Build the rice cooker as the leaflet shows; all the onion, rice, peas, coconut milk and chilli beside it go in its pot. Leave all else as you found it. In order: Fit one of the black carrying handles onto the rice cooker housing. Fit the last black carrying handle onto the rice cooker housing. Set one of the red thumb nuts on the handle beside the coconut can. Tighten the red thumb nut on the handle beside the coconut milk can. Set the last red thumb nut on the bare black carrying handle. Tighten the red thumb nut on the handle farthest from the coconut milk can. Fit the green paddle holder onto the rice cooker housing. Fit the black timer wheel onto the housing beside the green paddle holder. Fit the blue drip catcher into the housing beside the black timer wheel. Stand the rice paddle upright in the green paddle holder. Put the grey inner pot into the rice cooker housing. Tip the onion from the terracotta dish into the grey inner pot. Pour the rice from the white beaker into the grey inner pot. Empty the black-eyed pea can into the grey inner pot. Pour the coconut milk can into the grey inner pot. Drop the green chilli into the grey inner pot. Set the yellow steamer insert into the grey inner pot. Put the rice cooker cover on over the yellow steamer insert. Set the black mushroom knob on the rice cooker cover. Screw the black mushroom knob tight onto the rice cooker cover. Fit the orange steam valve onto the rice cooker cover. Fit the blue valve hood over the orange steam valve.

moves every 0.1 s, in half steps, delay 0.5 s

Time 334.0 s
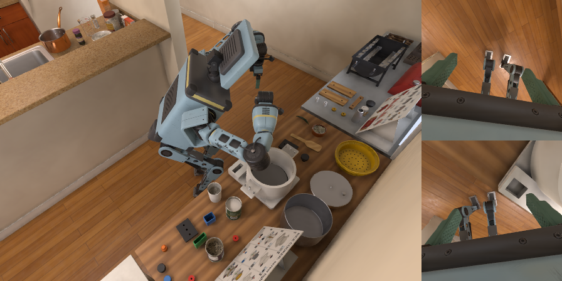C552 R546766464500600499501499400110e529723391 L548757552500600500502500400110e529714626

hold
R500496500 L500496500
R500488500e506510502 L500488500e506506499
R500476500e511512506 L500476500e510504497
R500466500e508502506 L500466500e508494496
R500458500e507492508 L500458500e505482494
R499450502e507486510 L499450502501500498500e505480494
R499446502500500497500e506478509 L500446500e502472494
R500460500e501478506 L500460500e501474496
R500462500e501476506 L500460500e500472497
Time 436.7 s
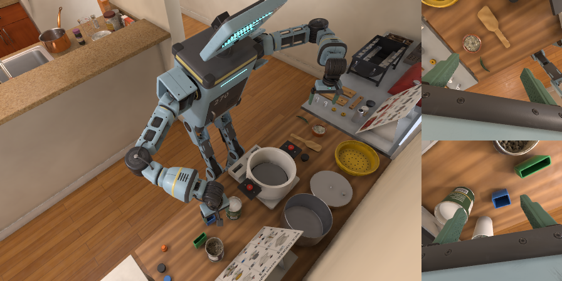C552 R481770344500600500412500453092e412702377 L620734474500600499400500505104e621679552

R490502490
R497500498500498500500
R500500500
hold
hold
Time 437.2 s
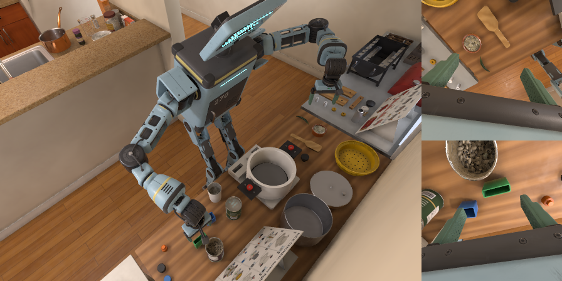C552 R464773329500600500423500436092e408701379 L619734474500600500400500505104e621679552

R500508500
R500520500
R500538500
R502552501
R500562500
R499564502
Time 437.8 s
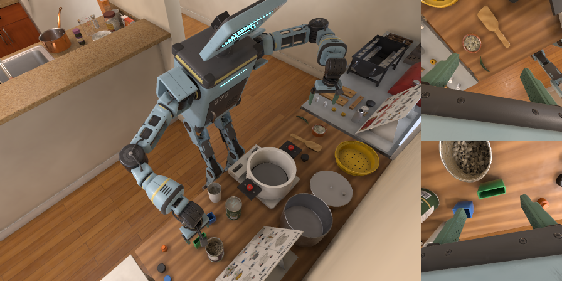C552 R463774328500600500424500435092e408701379 L620734474500600500400500505104e621679552

R499556502498500499500
R500546500
R500532500
R500522500
R500510500
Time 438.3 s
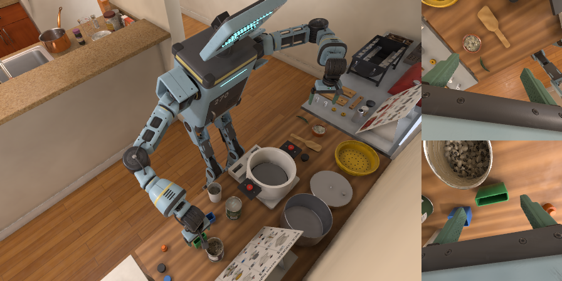C552 R463784328500600500424500434092e410705378 L620734474500600500400500505104e621679552

hold
R500500500
R500498500500500500460
R500500500500500500460
R500500500500500500460
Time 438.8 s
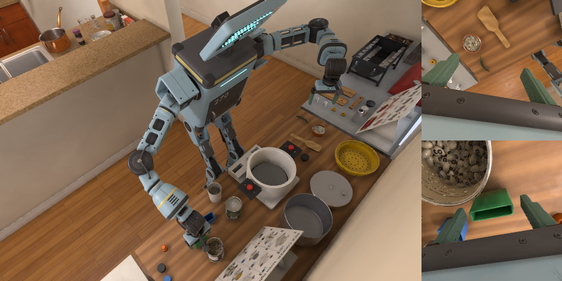C552 R463796329500600499424500434092e413709378 L619734474500600500400500505104e621679552

R500500500500500500460
R500500500500500500460
R500500500500500500490
R500500500500500500490
R500500500500500500490
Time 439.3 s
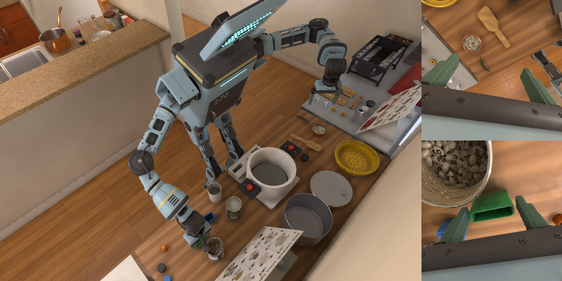C552 R463796329500600499424499434070e413709378 L620734474500600500400500505104e621679552

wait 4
R500490500
R502478501
R505458504
R508442513e486472499
R518436536
R528442559
R537446571502498501500
R540446576
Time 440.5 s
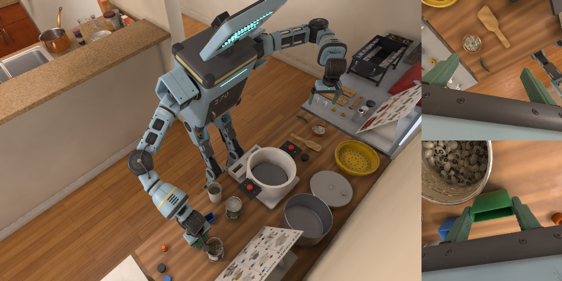C552 R463794329500600499425499434065e412708378 L619734474500600500400500505104e621679552

R542448580
R541452579
R542456580
R544462584501498498500
R546472588e521500488
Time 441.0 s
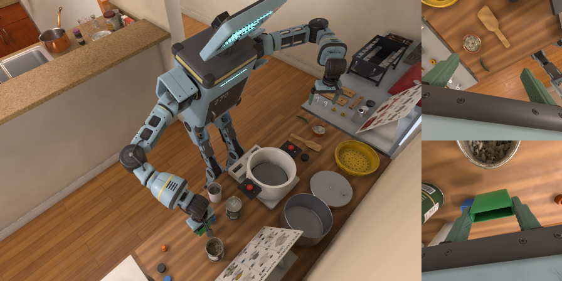C552 R469779340500600499425499434065e406702380 L619734474500600500400500505104e621679552

R548482589502498501500e532504484
R548494589
R548500589
R546506592
R547504591500498500500
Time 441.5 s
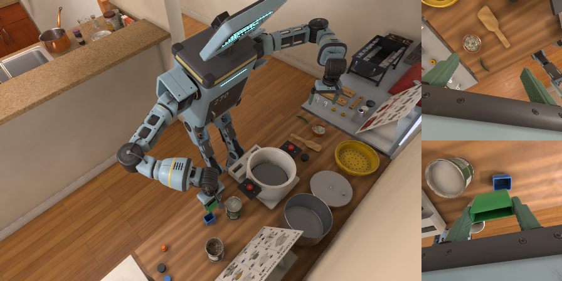C552 R482765364501600499425500433065e408700379 L619734474500600500400500505104e621679552

R548506592
R548506592e581528486
R547504591e586528490
R546502588501498498500e591530496
R541504579
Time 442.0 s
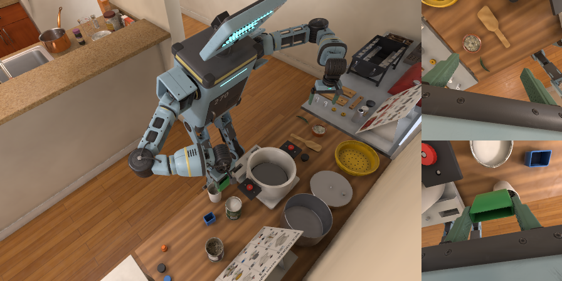C552 R495764389500600500426500433065e421706374 L619734474500600500400500505104e621679552

R536504565
R523502545
R514502528500500500500
R506500512
hold
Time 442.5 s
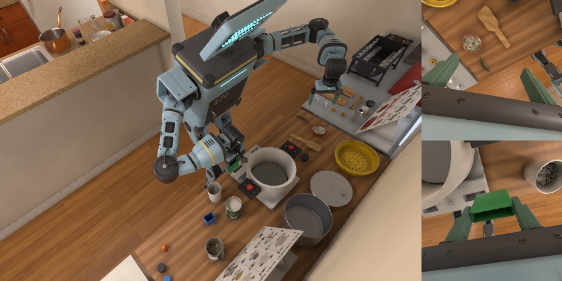C552 R508765413501600500427501432065e445714372 L620734474500600500400500505104e621679552

hold
hold
R500510500
R500524500
R498546499
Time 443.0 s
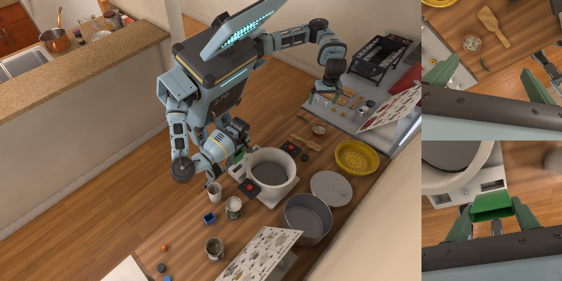C552 R513766422501600501427501432065e453717374 L620734474500600500400500505104e621679552

R498560499
R500558500
R500548500
R500534500
R500524500
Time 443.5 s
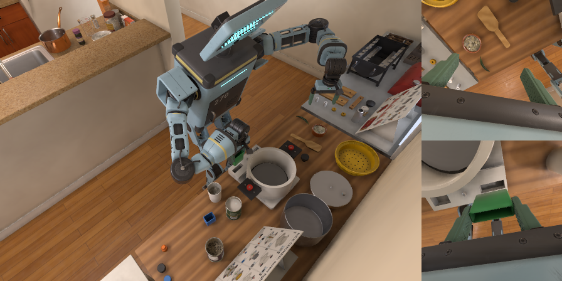C552 R513769422501600501427501432065e452718374 L620734474500600500400500505104e621679552

R500516500e500500500
R499510502
R500504500
hold
hold
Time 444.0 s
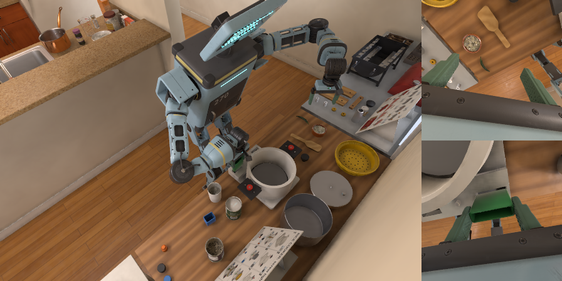C552 R512783422501600500427501432065e450725377 L619734474500600500400500505104e621679552

R500506500
R500512500
R500518500
R500522500
R500520500
R500514500
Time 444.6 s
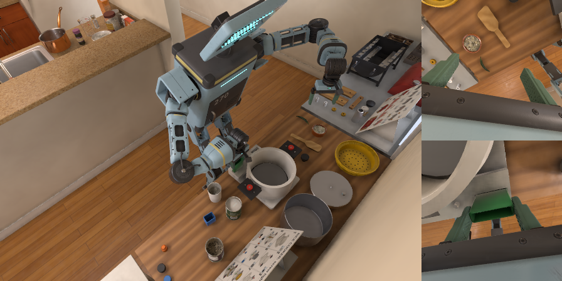C552 R512785422501600500427501432065e450725377 L620734474500600500400500505104e621679552

R500508500
hold
hold
R500502500500500500514
R500500500
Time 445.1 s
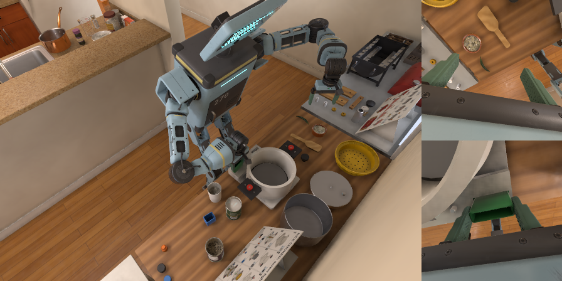C552 R512790422501600500427501432065e450727378 L619734474500600500400500505104e621679552

R500490500
R500476500
R498454496
R491442488500496500465
R473450462499488502500
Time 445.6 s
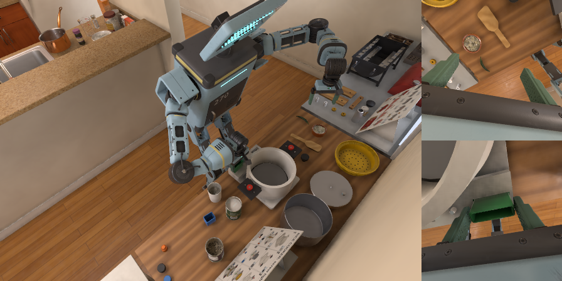C552 R512790422501600501427501432079e449727378 L620734474500600500400500505104e621679552

R454470438499482504500
R441486423501478506500e417450487
R437496417501476506500e414450495
R437498415498474506500
R437498415498474506500
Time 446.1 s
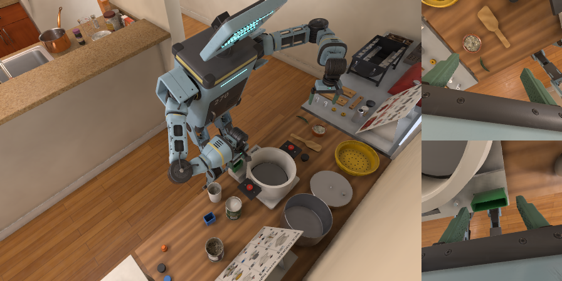C552 R510779418501600500430501429065e446721375 L620734475500600499400500505104e621679552

R437498415501476506500
R437500415499476504500
R437500417498474506500
R437500417498474506500
R438500416501474506500
